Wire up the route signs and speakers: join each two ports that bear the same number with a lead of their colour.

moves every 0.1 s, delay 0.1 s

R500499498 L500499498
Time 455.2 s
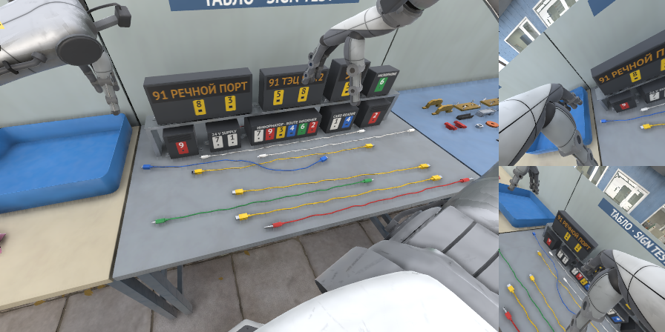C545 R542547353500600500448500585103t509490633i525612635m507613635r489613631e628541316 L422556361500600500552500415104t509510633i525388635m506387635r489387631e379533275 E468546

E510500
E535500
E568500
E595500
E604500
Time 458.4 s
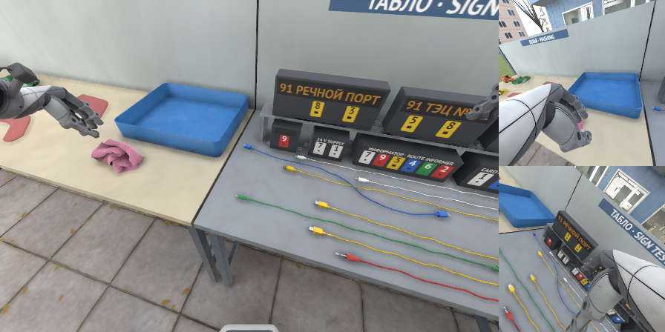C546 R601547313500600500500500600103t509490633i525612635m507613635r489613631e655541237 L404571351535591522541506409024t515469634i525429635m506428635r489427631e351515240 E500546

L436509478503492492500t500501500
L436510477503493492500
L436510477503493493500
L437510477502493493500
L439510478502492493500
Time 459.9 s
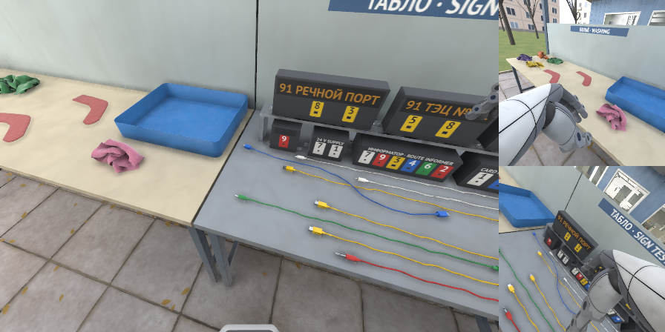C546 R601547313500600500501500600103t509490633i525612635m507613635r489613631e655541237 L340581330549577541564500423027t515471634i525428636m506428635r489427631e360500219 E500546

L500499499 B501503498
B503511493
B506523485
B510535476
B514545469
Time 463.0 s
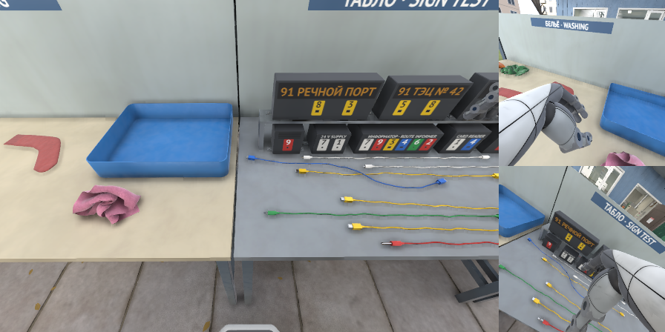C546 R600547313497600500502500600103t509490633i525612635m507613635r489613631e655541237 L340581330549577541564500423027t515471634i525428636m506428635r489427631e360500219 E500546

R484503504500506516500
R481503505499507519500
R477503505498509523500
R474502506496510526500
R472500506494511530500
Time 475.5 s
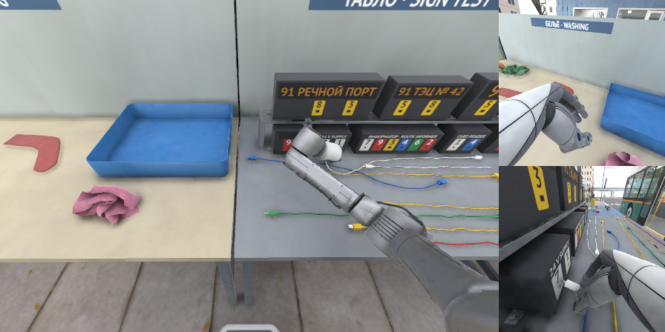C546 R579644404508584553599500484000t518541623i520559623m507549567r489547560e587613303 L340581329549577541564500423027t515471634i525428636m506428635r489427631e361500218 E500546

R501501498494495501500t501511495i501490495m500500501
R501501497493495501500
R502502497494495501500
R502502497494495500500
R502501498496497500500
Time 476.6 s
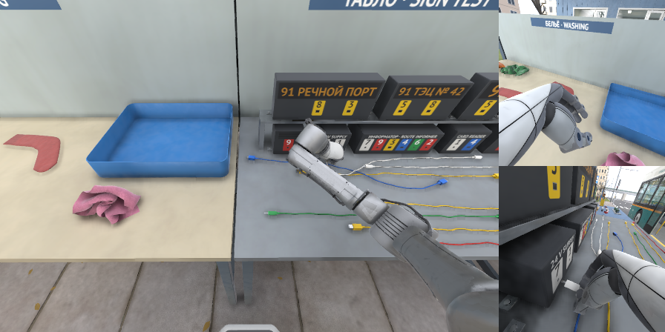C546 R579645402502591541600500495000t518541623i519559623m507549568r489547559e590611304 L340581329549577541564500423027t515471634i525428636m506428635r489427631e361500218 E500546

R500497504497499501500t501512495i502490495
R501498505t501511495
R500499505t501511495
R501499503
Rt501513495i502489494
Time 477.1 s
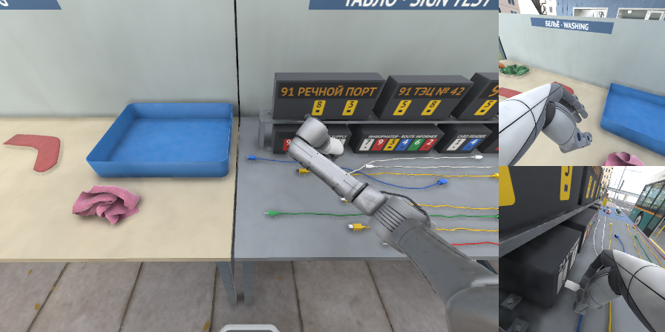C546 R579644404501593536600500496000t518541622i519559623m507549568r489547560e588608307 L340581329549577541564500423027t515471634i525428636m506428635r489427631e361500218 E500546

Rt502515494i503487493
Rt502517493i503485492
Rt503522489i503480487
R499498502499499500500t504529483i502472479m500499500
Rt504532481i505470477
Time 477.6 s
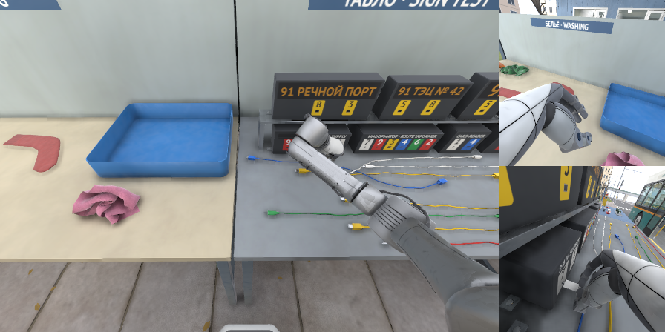C546 R579644405501593536600500496000t518543622i521559624m507549568r489547560e588608307 L340581330549577541564500423027t515471634i525428636m506428635r489427631e361500218 E500546

R501497501499500500500t504532481
R501497502499500500500t504531482i506472479
R501498502498500500500t504531481i506472478
R501498502t504531481
R501497502499500501500t504532481
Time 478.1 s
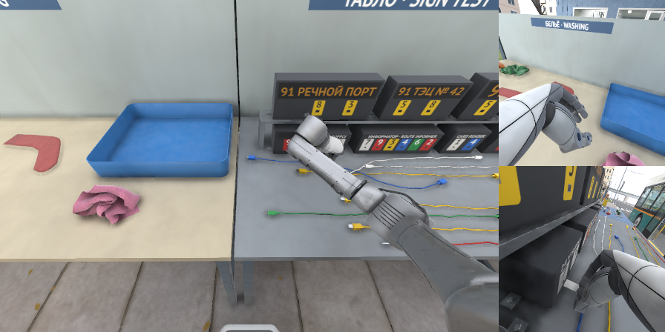C546 R579644405501595533600500497000t519543622i520558623m507548568r489547560e587607309 L340581330549577541564500423027t515471634i525428636m506428635r489427631e361500218 E500546

R500497502498500501500t504532481
R501497502498501500500t504532481
R500498503t504531481
R499498505499500500500t504531481
R499498507t504531481
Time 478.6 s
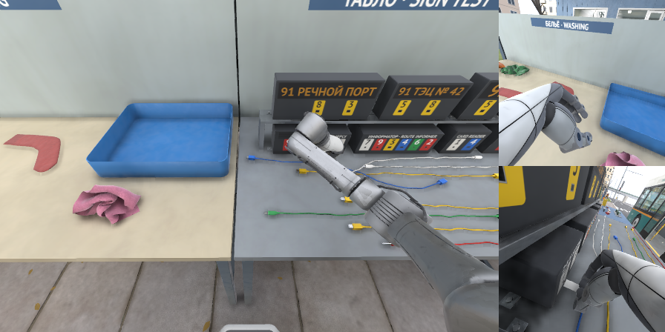C546 R579644405501596529600500496000t519543622i520558623m507548568r489547560e586606310 L340581330549577541564500423027t515471634i525428636m506428635r489427631e361500218 E500546

R499499511t504531481
R499500512t504531481
Rt504531482
Rt504531482
R500500511t504532482
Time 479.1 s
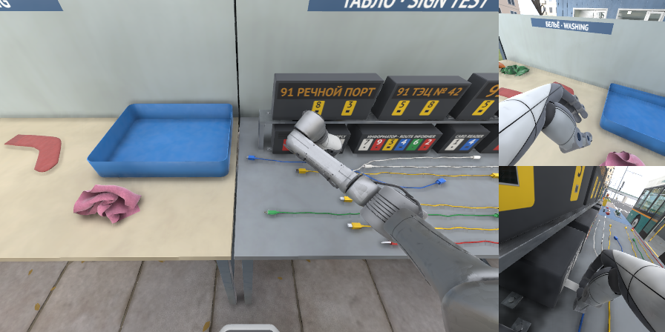C545 R578644408501596528600500496000t519543622i520558622m507548568r489547560e584605314 L340581330549577541564500423027t515471634i525428636m506428635r489427631e361500220 E500546

Rt504531482
Rt504532482
Rt504532482
R500500510t504531482i506472479
R500500505t502522488i504480486m500500502r500499502
R501498499t500504497i501497497m500499508r500499506
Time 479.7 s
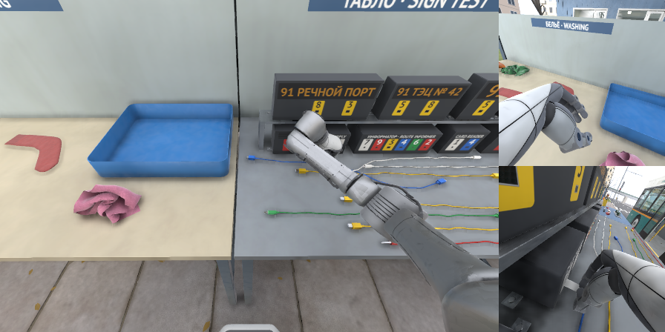C545 R579644407501596528600500496000t519543622i520558622m507548568r489547560e584605313 L340581330549577541564500423027t515471634i525428636m506428635r489427631e361500220 E500546

R501492493t498491500i498510501m500499507r500497509
R501484485t498488501i498512501m500499509e512501494
R500476472t498488502i498512502r500499505e517504490
R500471464t499497501i499502501e512512485
R502474465501497501500t500498500i500501500m500500502e479536476
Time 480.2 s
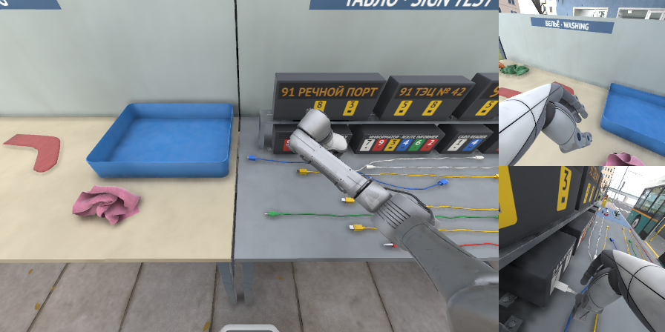C546 R578636398501596529600500497010t517532622i518570624m507547579r489544570e590607307 L340581329549577541564500423027t515471634i525428636m506428635r489427631e361500217 E500546

R506480469501495501500t500498500i500501500e456547471
R515490475501490502500e471538471
R524496487503482503500t500499500e506522473
R532499497505475504500e532511472
R535500501506471505500e542505471
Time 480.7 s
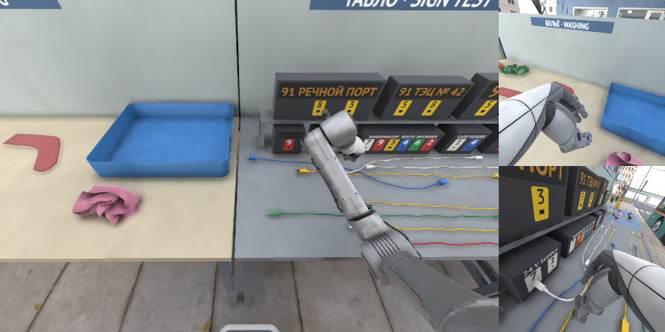C546 R585629387490594532598505518012t516530622i518571624m507547580r489544571e583624293 L340581329549577541564500423027t515471634i525428636m506428635r489427631e362500218 E500546

R535499503507469506500e544500471
R534499504507469506500e544496472
R533499504507469506500e543491475
R534500504507469507500
R535500505507469507500
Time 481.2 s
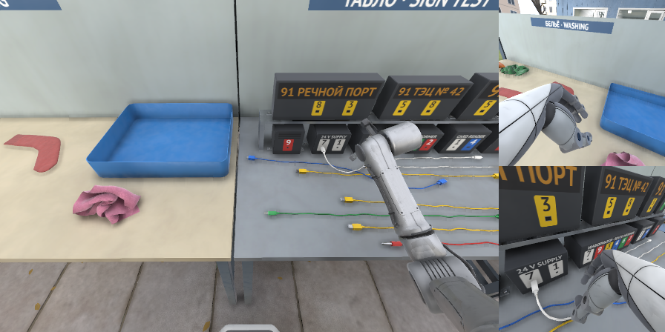C546 R600629389463589528572509568012t516530622i518571624m507547580r489544571e605623279 L340581330549577541564500423027t515471634i525428636m506428635r489427631e361500218 E500546

R535500506507469507500
R536503506507469507500
R537507506507470507500
R539515507506473507500
R539524507506477506500
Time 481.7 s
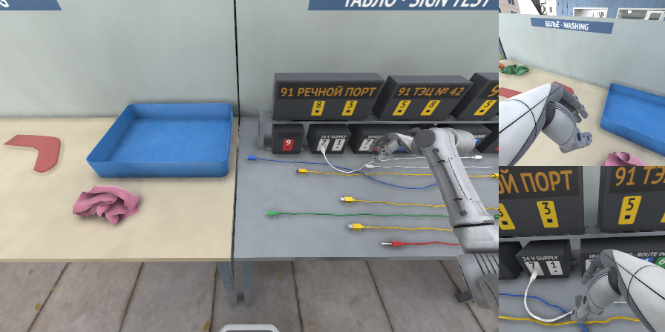C546 R618632392441581510523506597012t516530622i518571624m507547580r489544571e622610277 L340581330549577541564500423027t515471634i525428636m506428635r489427631e360500218 E500546

R533525506505483504500
R523519503503489502500
R513510501502494500500
R505503499501497499500
hold
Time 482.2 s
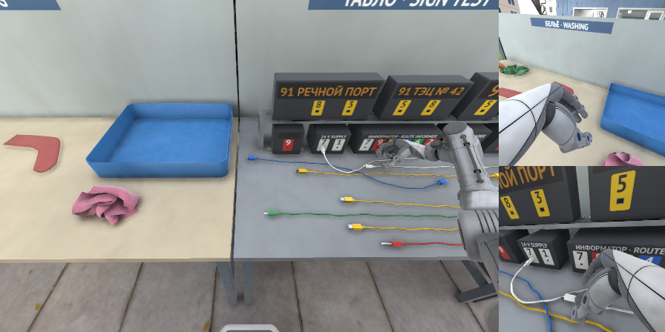C546 R630641394435576500499500600012t516530622i518571624m507547580r489544571e622595293 L340581329549577541564500423027t515471634i525428636m506428635r489427631e360500218 E500546

hold
hold
hold
hold
R499500499
hold
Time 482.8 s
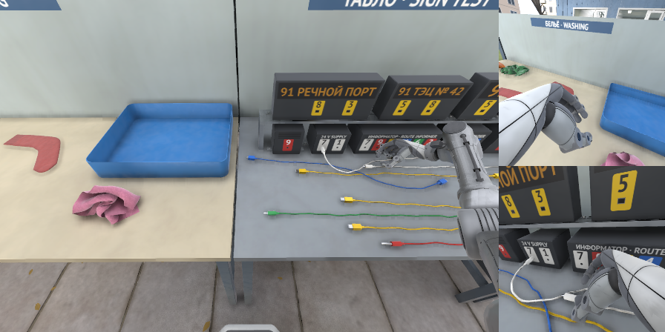C546 R630642394436577499499500600012t516530622i518571624m507547580r489544571e622595294 L340581329549577541564500423027t515471634i525428636m506428635r489427631e360500218 E500546

hold
R499500499
R494505498500501501500
R488512498500502501500
R486517498
R487517499500501500500
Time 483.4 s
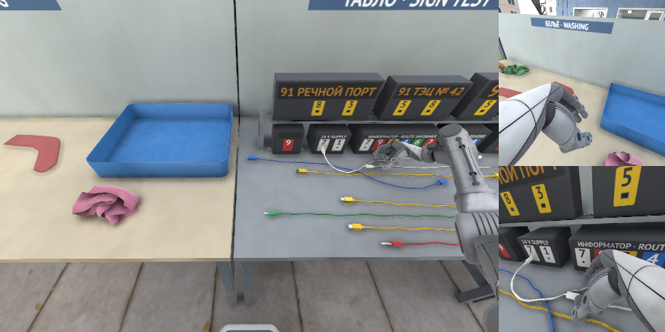C546 R627644394436576500500500600012t516530622i518571624m507547580r489544571e621598292 L340581329549577541564500423027t515471634i525428636m506428635r489427631e360500218 E500546

R491515499500501500500
R495513499
R498508499
hold
hold
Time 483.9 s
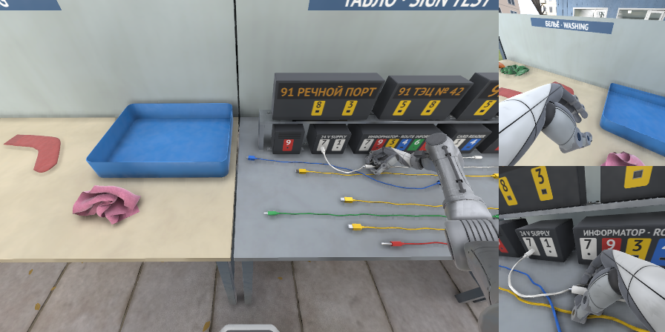C546 R623651395435576501502500600012t516530622i518570623m507547580r489544571e618602292 L340581330549577541564500423027t515471634i525428636m506428635r489427631e360500218 E500546

Rt500502500i499500501
Rt501505500i500497501
Rt501505500i500497501
Rt501505500i500501501
Rt501505500
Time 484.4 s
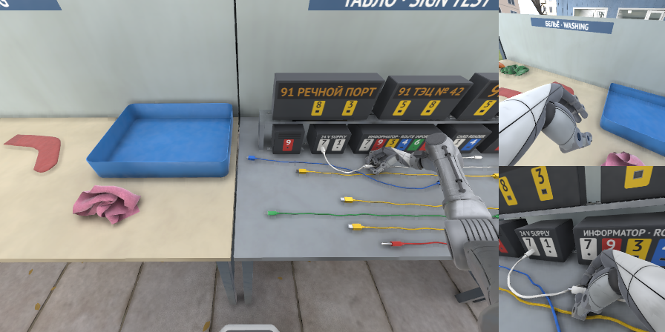C546 R623651395436576501502500600007t517535622i518569623m507547580r489544571e618602292 L340581330549577541564500423027t515471634i525428636m506428635r489427631e360500218 E500546

Rt501505500
Rt501505500i499502501
Rt500503499i499498500
Rt501509496i501491497m500500497r500500498
Rt502516493i503483494m500500496r500500497
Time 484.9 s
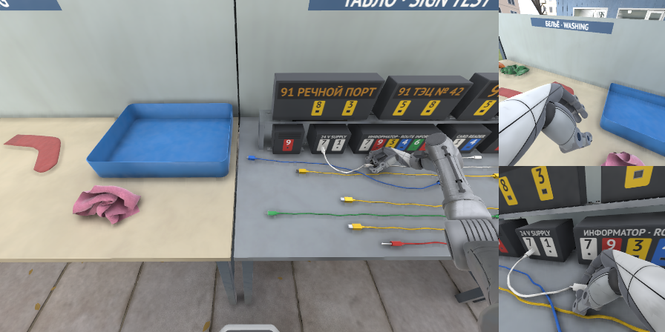C546 R623651395436576501502500600001t518541622i518569622m507547580r489544571e618602292 L340581330549577541564500423027t515471634i525428636m506428635r489427631e361500218 E500546

Rt502520491i504479491r500500497
Rt502519491m500500497r500500497
Rt502520491i502481491m500500497r500500497
Rt502521490i499481491m500500497r500500497
Rt502521490m500500497r500501497
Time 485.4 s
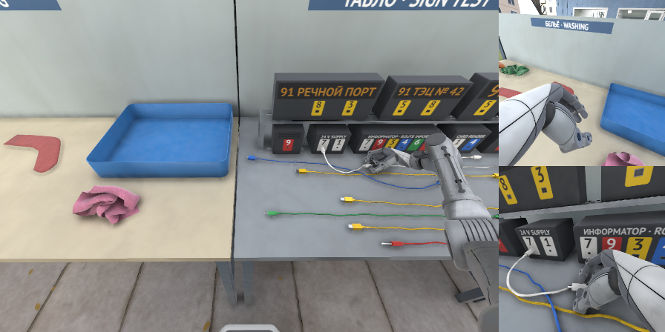C546 R623652394436576501502500600000t518542622i527564622m507547574r489544566e618602292 L340581330549577541564500423027t515471634i525428636m506428635r489427631e360500218 E500546

Rt502521490m500500497r500501497
Rt502521490i500480490m500500497r500501497
Rt502521490m500500497r500501497
Rt502521490m500501497
R501497497t502522489r500501498
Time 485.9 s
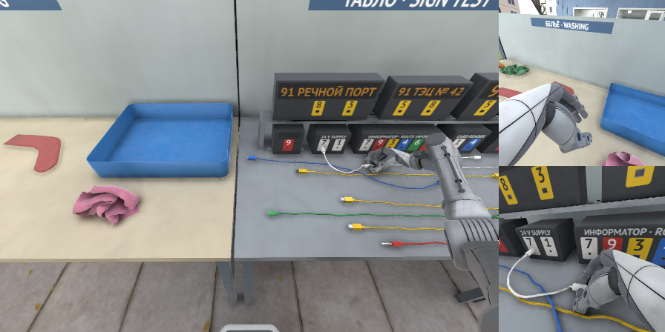C546 R623651395436576501501500600000t518543622i521565622m507547570r489546561e618602292 L340581330549577541564500423027t515471634i525428636m506428635r489427631e361500218 E500546

R501488493t502522489m500501499
R501476490t502522489i502480489m500501499
R499466488500502500500t502522489
R496467489500507501500t502522489
R492477492500514501500t502522489
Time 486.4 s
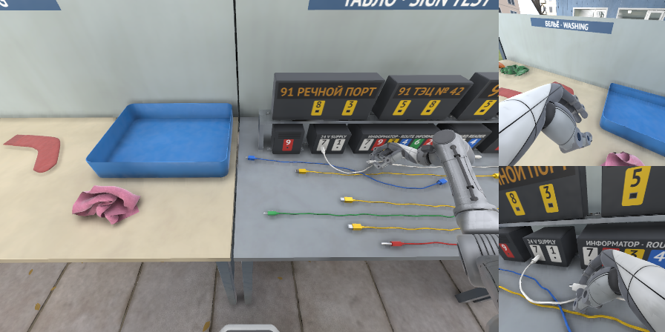C546 R622641391436577502504501600000t518543622i521565623m507549567r489546560e622604284 L340581329549577541564500423027t515471634i525428636m506428635r489427631e360500218 E500546

R486489495500521501500t502522489
R481496497500527501500t502522489e486534471
R479498498500530501500t502522489e475537478
R478498499500531501500t502522489e465537486
R478498500500531501500t502522489e457535495
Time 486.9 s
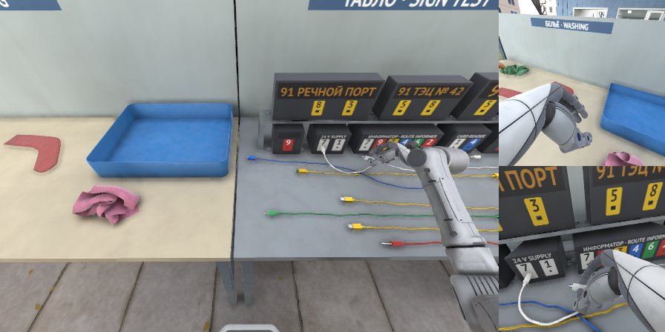C546 R615636390443577529546501589000t518543622i521565623m507549567r489546560e619618269 L340581330549577541564500423027t515471634i525428636m506428635r489427631e360500218 E500546

R478498500500531501500t503522489e450532503
R478499500499531500500t503522489
R478499500499531500500t503522489
R477499501499531500500t503522489
R477499501499531500500t503522489
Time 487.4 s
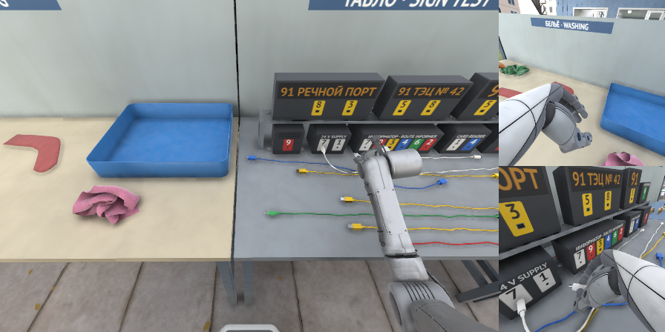C546 R605635391466576555587503550000t518543622i521565623m507549567r489546560e594634270 L340581330549577541564500423027t515471634i525428636m506428635r489427631e361500218 E500546

R477499502499530500500t503522489e460501521
R477500503499529500500t503522489e479494522
R482502505499526500500t503522489e490490523
R487506510499518500500t503522489e496488523
R493510516499510500500t503522489e500488521
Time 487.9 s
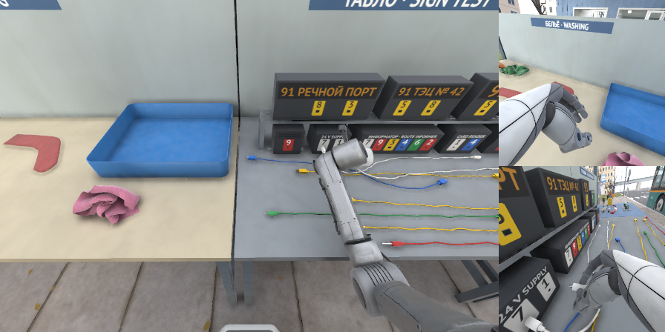C546 R595635393496576564600504502000t518543622i521565623m507549567r489546560e576634280 L340581330549577541564500423027t515471634i525428636m506428635r489427631e361500218 E500546

R497514521499504500500t503522489e499489519
R500515522t503522489
R501514519t503522489
R500510514500500500500t503522489
Rt503522489
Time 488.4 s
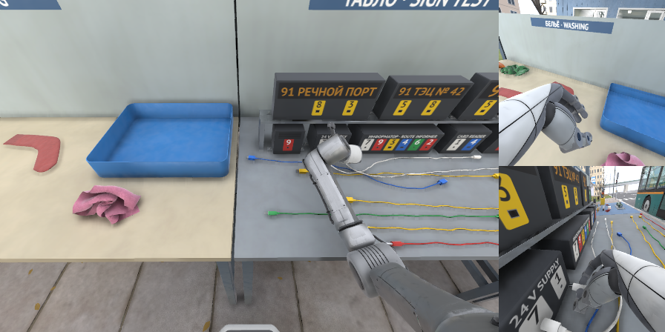C546 R594643404500577563600503495000t518543622i521565623m507549567r489546560e576629289 L340581329549577541564500423027t515471634i525428636m506428635r489427631e361500218 E500546

Rt503522489
R501499499t503522489
Rt503522489
Rt503522489
Rt503522489
Rt503522489
R501499500499500500500t503522489
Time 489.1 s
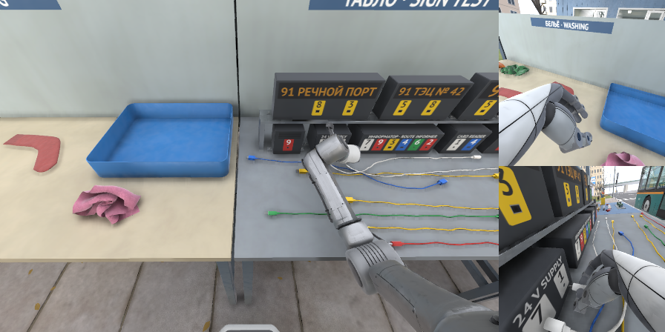C546 R594643405500577563600503495000t518543622i521565623m507549567r489546560e575628290 L340581329549577541564500423027t515471634i525428636m506428635r489427631e361500218 E500546

R501499503496501501500t503522489
R501498505494501501500t503522489
R501498506495501500500t503522489
R501498506497500500500t503522489
R501499505t503522489
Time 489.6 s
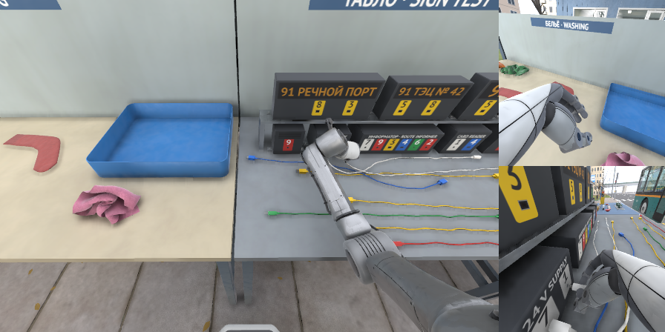C546 R594643407501582558600503494000t518543622i521565623m507549567r489546560e574625294 L340581329549577541564500423027t515471634i525428636m506428635r489427631e361500218 E500546

R501499504t503522489
Rt503522489
Rt503522489
Rt503522489
Rt503522489
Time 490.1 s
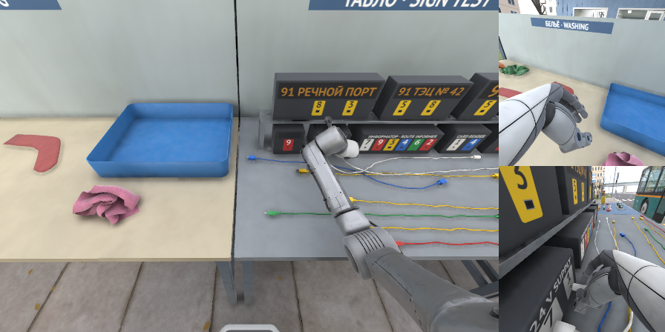C546 R594643409500582557600504494000t518542622i521565623m507549567r489546560e574624297 L340581330549577541564500423027t515471634i525428636m506428635r489427631e361500218 E500546

Rt503522489
Rt503522489
R500500502t504529484i504473483
R499500505499501500500t504531482i504472481
R499500508t505532481i505471481
R499500510t505532481
R500500510t504532482
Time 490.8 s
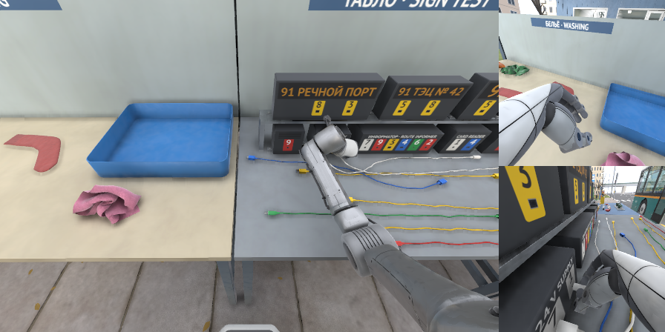C546 R594643411501582557600503493000t518542622i519565622m507549567r489546560e573622299 L340581330549577541564500423027t515471634i525428636m506428635r489427631e361500219 E500546

R500500508500500501500t504532482
Rt504532482
Rt504532482i506472482
Rt504532482
Rt504532482
Rt504532482
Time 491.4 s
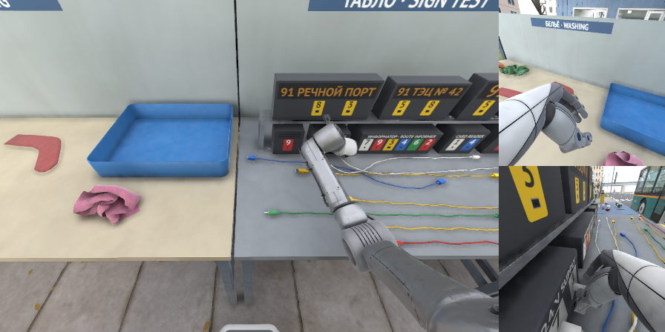C545 R594643412501583556600504493000t518542621i519565622m507549567r489546560e572621301 L340581330549577541564500423027t515471634i525428636m506428635r489427631e361500220 E500546

R500500505t502519492i503483492
R501500501t500502500i500498500
R501496496t500499500i500501500
R500490490
R500482481t500499499i500500499
R501474470t500498500i500501500e507510486
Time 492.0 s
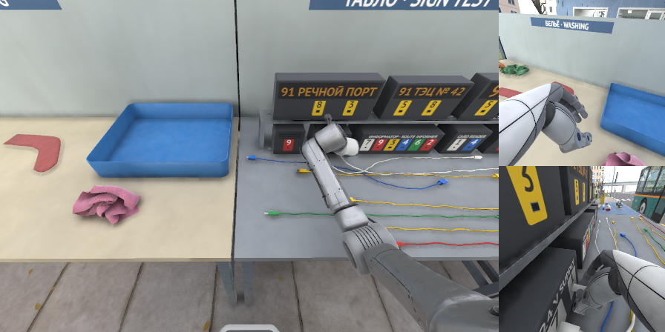C546 R594641409501583556600504493000t518541622i519566623m507549567r489546560e573623297 L340581330549577541564500423027t515471634i525428636m506428635r489427631e361500218 E500546

R503471460t499494500i500503500m500499505r500498504e510513481
R507471452500498500500t498490501i499507501m500499506r500499506
R515472449500496500500t498490501i499507501m500500506r500499506
R526473450501493499500m500500507r500499506
R533475451502491499500i500501501m500500506r500499505e532511465
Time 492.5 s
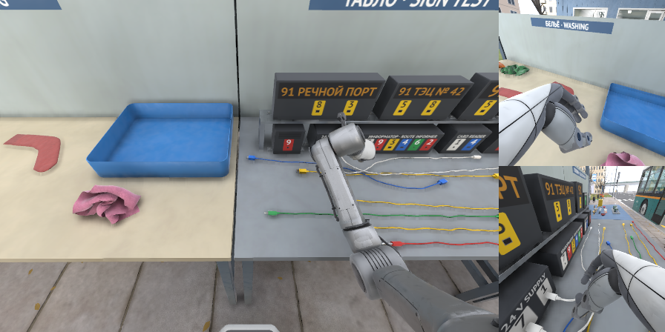C546 R596627389499582557600504496011t517532622i518572623m507548573r489545565e578630286 L340581329549577541564500423027t515471634i525428636m506428635r489427631e361500218 E500546

R537476451502490500500m500499505r500499504e535508464
R538475451502490500500i500499500e534505464
R537475451502489500500r500500501e533503464
R536476451502489499500r500500501e532500463
R536476452502490499500e531497463
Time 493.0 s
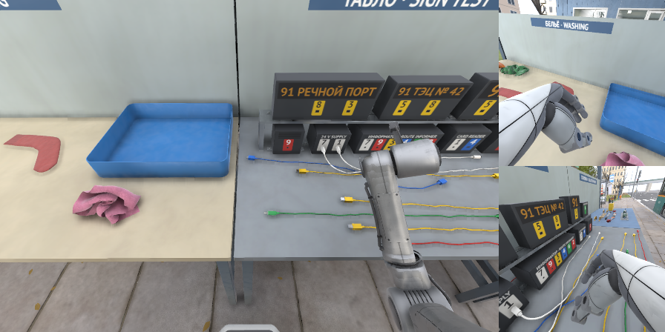C546 R613614363489580559599503514014t516529623i518573624m507547580r489544571e595635266 L340581330549577541564500423027t515471634i525428636m506428635r489427631e361500218 E500546

R537476452502490500500e531495463
R537476452502490500500e529493463
R535476454502490499500
R532478457502491499500
R527482464501492500500
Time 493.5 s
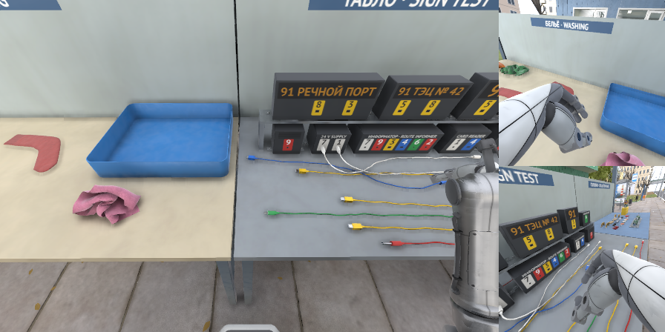C546 R631601339478577559594501533014t516529623i518573623m507547580r489544571e610632246 L340581330549577541564500423027t515471634i525428636m506428635r489427631e360500219 E500546

R520487475501494500500
R512492485
R505497493500499500500
hold
hold
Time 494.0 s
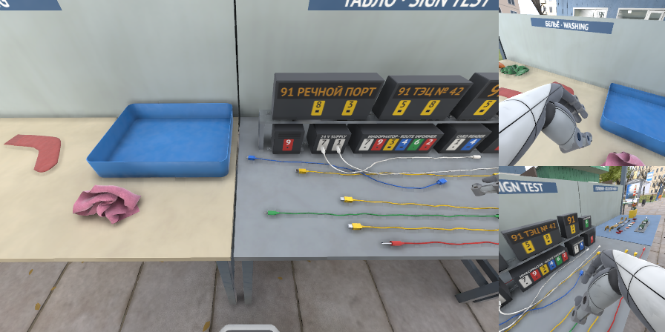C546 R640595327473577558591500542014t516529623i518573623m507547580r489544571e616629237 L340581330549577541564500423027t515471634i525428636m506428635r489427631e360500219 E500546

hold
hold
R501500499
R502500499
hold
R501500499
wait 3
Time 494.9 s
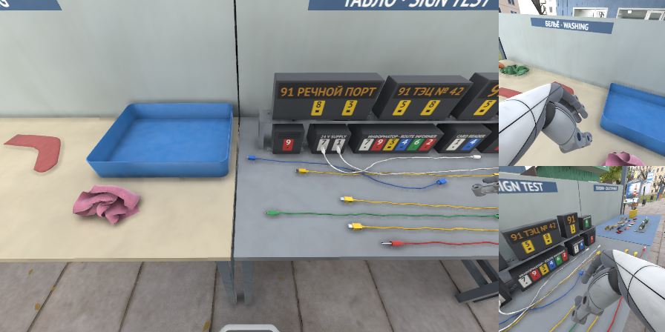C546 R640596327473577558591500542014t516529623i518573623m507547580r489544571e616629237 L340581330549577541564500423027t515471634i525428636m506428635r489427631e360500219 E500546

B500498500
B500493500
B500487500
B500482500
B500476500
B500471500
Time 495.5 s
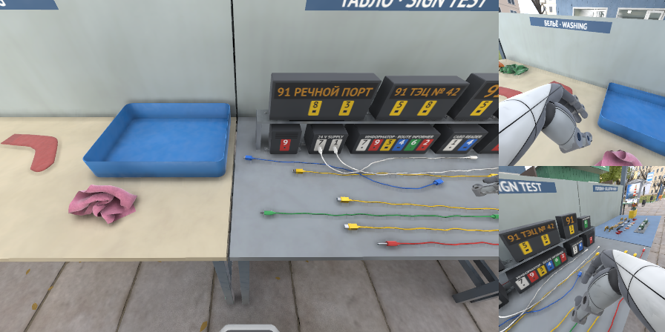C546 R641595327473577558591500542014t516529623i518573623m507547580r489544571e616629237 L340581330549577541564500423027t515471634i525428636m506428635r489427631e361500219 E500546

B500466499
B500461499
B500456499
B500452500
B500447500
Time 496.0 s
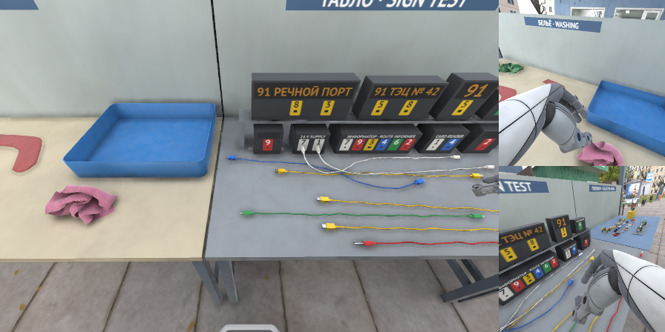C546 R640595327473577558591500542014t516529623i518573623m507547580r489544571e616629237 L340581330549577541564500423027t515471634i525428636m506428635r489427631e361500219 E500546

B500443500
B500440499
B500437499
B499434499
B499431499
